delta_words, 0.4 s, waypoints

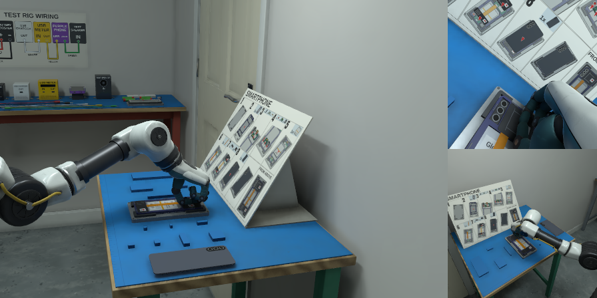R -62 468 1053, 2 100 2, 93 -2 36, 0, tips 17 39 105, 20 50 106, 7 44 68, -9 40 60, -21 40 54. Base. Camera 480, 1 28 96, 100 -4 0

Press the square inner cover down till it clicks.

R left 2 down 6 near 2 tipnear 1 tipleft 1t501506499i501495499m500500496r499501497l500501497 B500500500
